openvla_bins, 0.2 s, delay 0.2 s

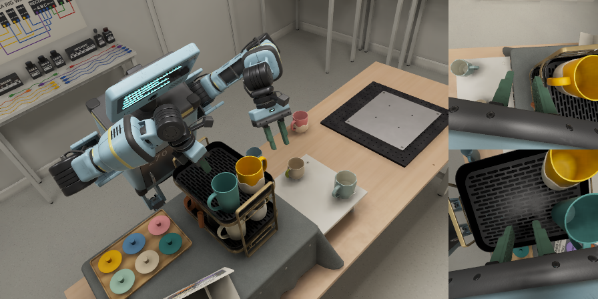R -63 47 982, 35 54 77, 66 44 -61, 31. L 167 -19 1009, 33 91 24, -91 38 -17, 32. Base. Camera 1237, -16 -70 -69

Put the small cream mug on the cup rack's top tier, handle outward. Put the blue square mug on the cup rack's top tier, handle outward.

128 128 128 128 128 128 73 128 128 128 127 125 126 75 128 128 128
